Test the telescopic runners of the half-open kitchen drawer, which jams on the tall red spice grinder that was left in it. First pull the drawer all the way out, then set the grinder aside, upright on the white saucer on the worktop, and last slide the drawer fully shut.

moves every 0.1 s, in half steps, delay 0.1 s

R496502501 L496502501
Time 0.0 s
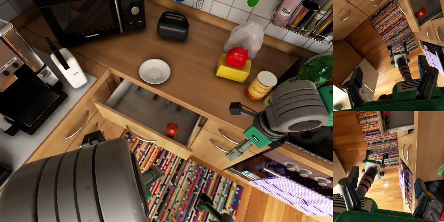C563 R562620288500600500575500566116e644563285 L487587251500600500575500566116e512559176

B504501498
B514504493
L494504505 B528508487
B541512481
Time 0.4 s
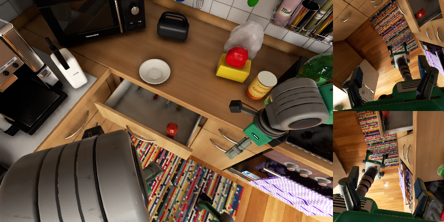C563 R561619290499600500576500565116e643563286 L486586253499600500576500565116e510559178

R488506504 B551514476
B558516473
B560516472
B558515472
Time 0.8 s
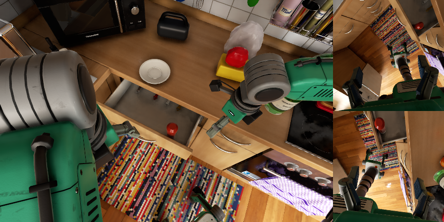C563 R549620305500600500581500559116e633563294 L472587274500600500581500559116e492559195

B552514475
B544512479
B532509485
B517504492
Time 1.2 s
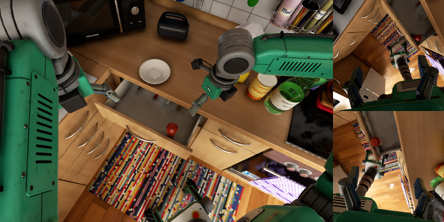C563 R539620321501600500584500554116e624563304 L459588295501600500584500554116e476558215

hold
hold
hold
hold
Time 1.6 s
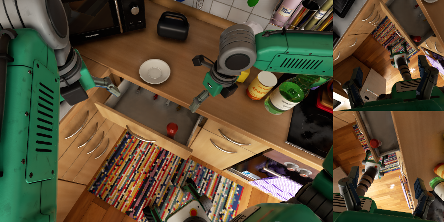C563 R541619322500600500585500553116e625563306 L461587297500600500585500553116e475558219

hold
hold
hold
hold
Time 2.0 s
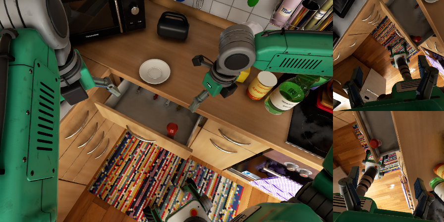C563 R540619322500600500585500553116e624563306 L460587297500600500585500553116e474558219

hold
L501506504500500500497
L503518503503498497500
L501534501507496493490
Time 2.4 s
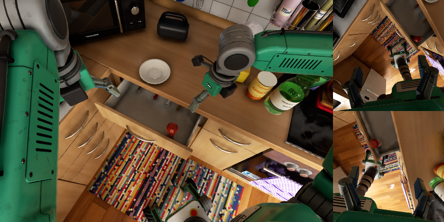C563 R540619322500600500585500553116e624563306 L460588297500600500585500553116e474558218

L501564499515494487500
L503590497521492481492
L503602494524490478500
L503606494524488478493
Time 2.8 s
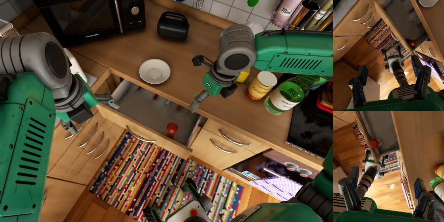C563 R540619322500600500585500553116e624563306 L461602296510599512581485556098e469554209

L503608494525488477500
L506608494526488478492
L504608496526488478500
L504608496525488477492
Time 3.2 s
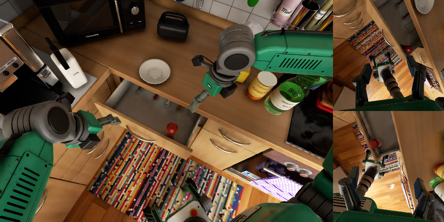C563 R540619322500600500585500553116e624563306 L462624294523592531572462558083e459554199

L503608494525488477500
L501608493525490480493
L503608494525490480500
L503608494525488477492
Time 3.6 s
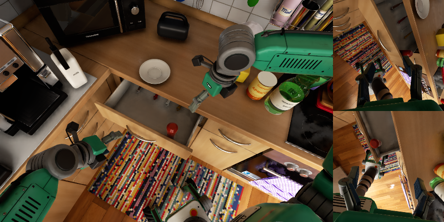C563 R540619322500600500585500553116e624563306 L462646292534580548560442554067e443561194

L503608494525488477500
L500610494524488478494
L501610496522490480500
L504606499522490480492
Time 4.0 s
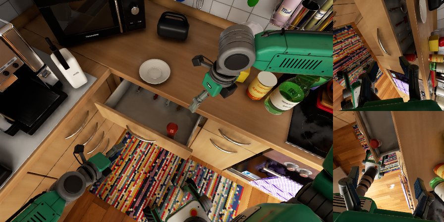C563 R540619322500600500585500553116e624563306 L463668291541564564545424547053e422581193

L507596504521490481500
L507588510521490484500
L509576517521492484497e461666465
L512564525521492481500e475658468
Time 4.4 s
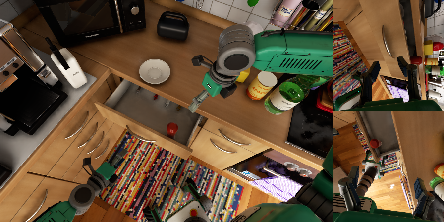C563 R540619322500600500585500553116e624563306 L464687292544549575531413538042e406614190

L515552534521490481500e491654469
L519546549522490483500e507654484
L527544565522490483500e523654502
L533540573518490484500e530626521
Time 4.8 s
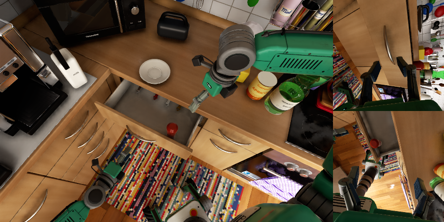C563 R540619322500600500585500553116e624563306 L468697299545531584518405525042e405644188

L531532572511492488500
L528522560506496494500
L524516548
L518512536
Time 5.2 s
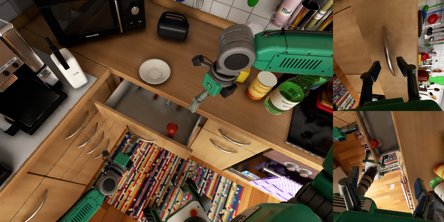C563 R540619322500600500585500553116e624563306 L474702312543521588510402519042e411662197

L513510529500500500460
L509508520500500500460
L504506510500500500460
hold
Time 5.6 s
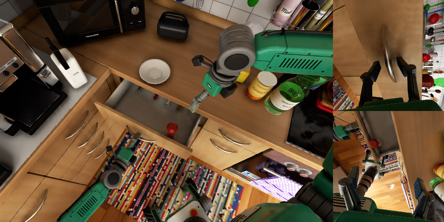C563 R540619322500600500585500553116e624563306 L477704317543521588510402519042e414664202

hold
L501502504500500500469
hold
hold
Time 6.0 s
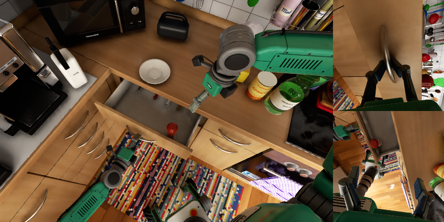C563 R540619322500600500585500553116e624563306 L477703317543521588510402518012e414665202

hold
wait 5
R491514492501496504500 L497506494
R483526478506490508494 L493506485
R469540457510482513500 L482504466
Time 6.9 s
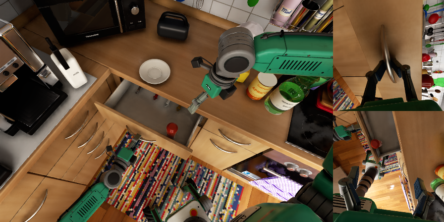C563 R539621320498600501584501555116e624563306 L477703317543521588510402518012e414665202

R458550443513474518490 L475504451
R451558433516472521500e480492492 L466504434
R449560432516472524490 L460504423
R451560433515470522500 L457504417
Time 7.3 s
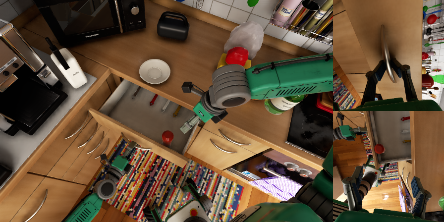C563 R530631308485598510572504569102e623562304 L471703306543521588510402518012e411666191

R451558433515470522496 L457504417
R451560433515470522500e449482476 L459502419
R452560434515472522496e438478466 L460502423
R452560434515472522500e428472451 L466502431
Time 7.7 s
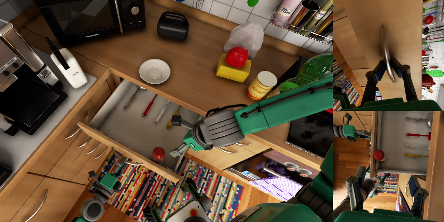C563 R519643294467593516555505583094e615559301 L462703288543521588510402518012e410671168

R452560434516472524496e417466428 L471502444
R453560436515472522500e411474428 L479502458
R456556439513472521500e411494451 L485502472
R464546451510476518500e426510482 L490502479
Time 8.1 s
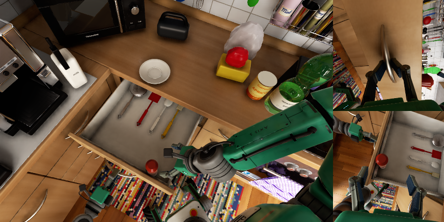C563 R509655280450585518537502593089e600554290 L456703277543520588510402518012e415675151

R474534467507484513500 L490502482
R487520485503492508500 L491502483
R496508493501496504497 L488502478e506488465
L490502476
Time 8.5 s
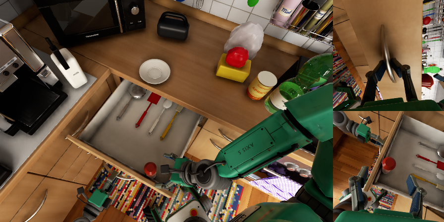C563 R505661274442580516527501596089e590557291 L455703275543520588509402518012e416675147

hold
R496502496
hold
hold
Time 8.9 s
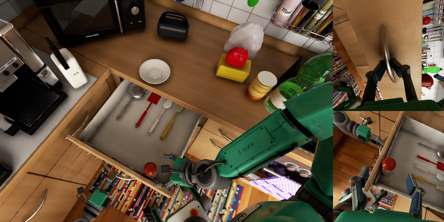C563 R504660274442580516527500596086e589557291 L455703275543520588509402518012e416675147

hold
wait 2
R499504496
hold
R499504496
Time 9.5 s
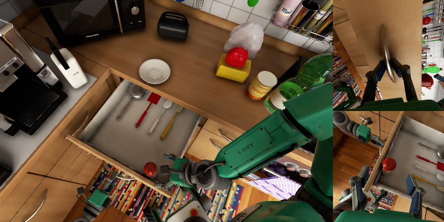C563 R504660274442580516527500596086e589557290 L455703275543520588509402518012e416675147

hold
hold
R492514500 L494502486
R482528505500500500493 L499502496
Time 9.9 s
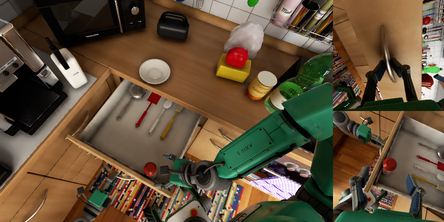C563 R504661273442580516527500596086e588557290 L455703275543520588509402518012e416675147

R468548511 L499502499
R461560518500500500489
R464560518
R468550513500500500497
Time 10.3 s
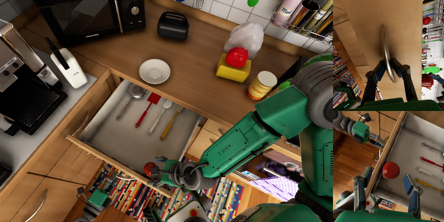C563 R496671275442580516527500596075e580565296 L455703275543520588509402518012e415674148

R476538510e458526498
R483528506500500500460e467518494
R493518504499500501460e479508491
R497508503499500501460e487502488
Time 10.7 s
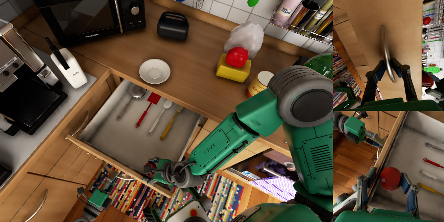C563 R492678276442580516527500596048e572572299 L455703275543520588509402518012e415674148

R500506503500500500490
R499506501500500500490
R500506503500500500490
R501506501
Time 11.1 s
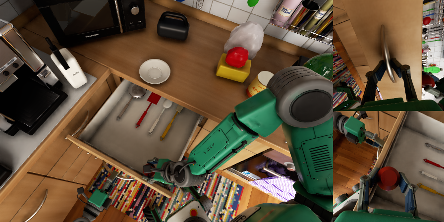C563 R491678277442580516527500596046e572572299 L455703275543520588509402518012e415674149

hold
hold
hold
R501490501
R500472503
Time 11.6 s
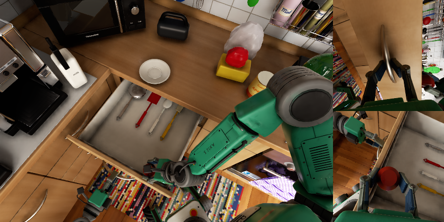C563 R492678277442580516527500596046e572573300 L455703275543520588509402518012e415674148

R500442506500502500500
R500420511500504500500
R500404520500508500500
R501400525501510501500
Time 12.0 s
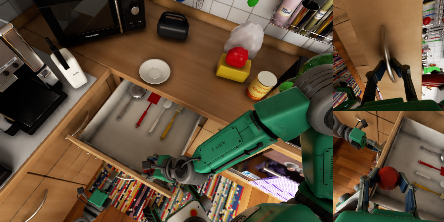C563 R492664278443580517529500596046e578563292 L455703275543520588509402518012e415674148

R499398530501510501500e555462469
R501400534500512500500e557486513
R502404541499512499500e550500532
R502410549500512500500e540504530
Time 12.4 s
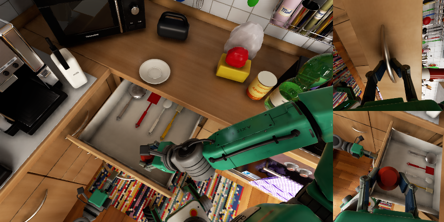C563 R492642284444580522537500593046e592554286 L455703275543520588510402518012e415674149

R501418562500514500500e529506528
R500430578500514500500e520508525
R499444591500514500500e512512525
R501460600500514500500e505516527
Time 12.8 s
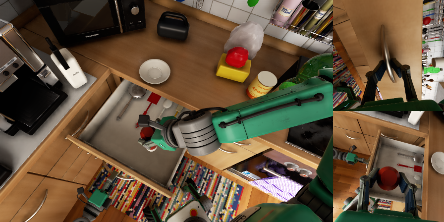C563 R492625298447580527545500589046e601556294 L455703275543520588510402518012e415674148

R501476603501514501500e499518527
R501486606501512501500
R501496609501512501500
R502500610500512500500
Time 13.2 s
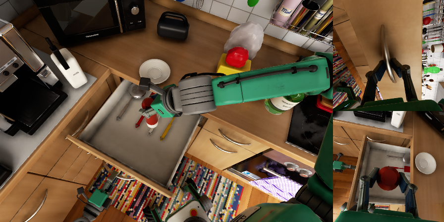C563 R492620320449580532553500585046e604561302 L455703275543520588510402518012e415674148

R501502609500512500500
R501502609501510501500e481530529
R501502609501510501500e478532529
R502502610500512500500e474530525
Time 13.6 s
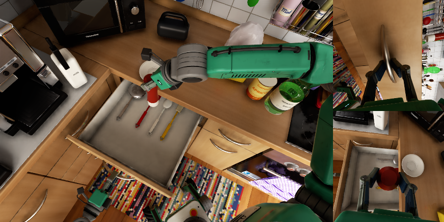C563 R492620342452580536559500580046e603567309 L455703275543520588510402518012e415674148

R501502609500512500500e468530522
R501502606501512501500e464532521
R501504609501512501500e461536521
R501508606501512501500e455538518
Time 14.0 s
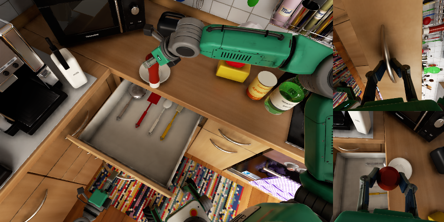C563 R493620365455580539566500575046e599575315 L455703275543521588510402518012e415674148

R501516598501510501500e454538516
R500522583503510500500e455538512
R500522561
R499518541500506500500
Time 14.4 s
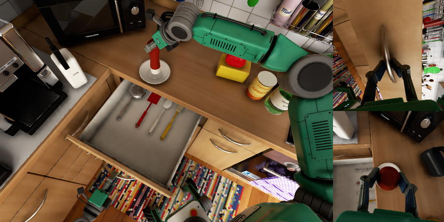C563 R494623385458580543571500570046e592584320 L455703275543521588510402518012e415674148

R500510520
hold
R500502500
hold
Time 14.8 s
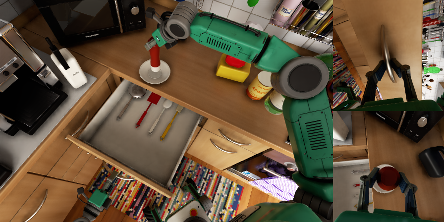C563 R494625388459580544573500569046e589587322 L455703275543521588510402518012e415674148

R499504501
R500514506
R502524507
R502532507
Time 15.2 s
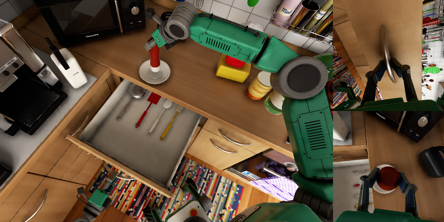C563 R493626389459580543573500569046e589587322 L455703275543521588510402518012e415674148

R502534507
R501532504
R501526501
R500520500
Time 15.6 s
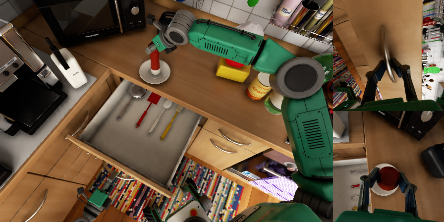C563 R494633390459580544573500569046e589589323 L455703275543521588510402518012e415674148

R500516500
R501512501
hold
hold
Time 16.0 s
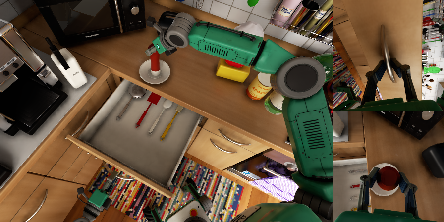C563 R494634389458580544573500569046e590589323 L455703275543521588510402518012e415674148

R500514503500500500523
hold
hold
hold
hold
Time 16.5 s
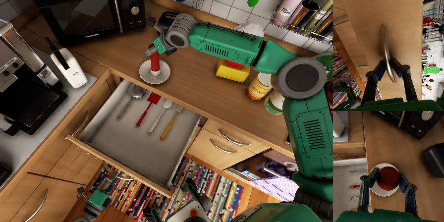C563 R494634389458579544573500569047e590589323 L455703275543521588510402518012e415674148

hold
R500500500500500500527
R507490496
R514476488500500500534
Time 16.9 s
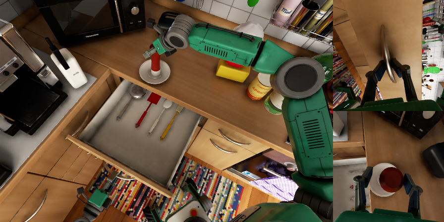C563 R494635389458580544573500569082e590589323 L455703275543521588510402518012e415674148

R522452480
R528428474e524460481
R526412475e518460478
R522406480e507464476
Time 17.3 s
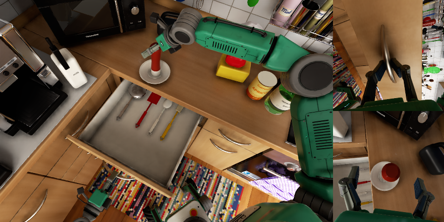C563 R497625385458579544573500569116e595583321 L455703275543521588510402518012e415674148

R515406487e492468473
R511412488e485472475
R507434493
R506460497
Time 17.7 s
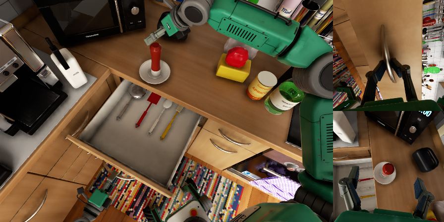C563 R501605381458579544573500569116e597577317 L455703275543521588510402518012e415674148

R503484500
R501496501
hold
hold
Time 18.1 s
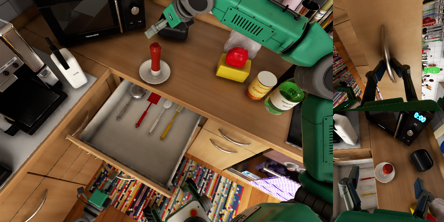C563 R502599381458580544573500569116e596575315 L455703275543521588510402518012e415674148

hold
hold
R500504503
R502506507
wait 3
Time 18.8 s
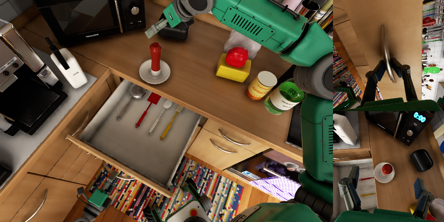C563 R502599381458580544573500569116e596576316 L455703275543521588510402518012e415674148

L504502510
L512502525
L528502555
L543502583
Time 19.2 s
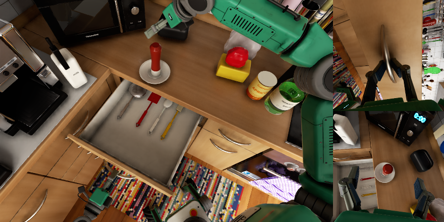C563 R502599380458579544573500569116e596576316 L456703277543521588510402518012e414673150

L550502601
L552502602
L553504604
L554504605
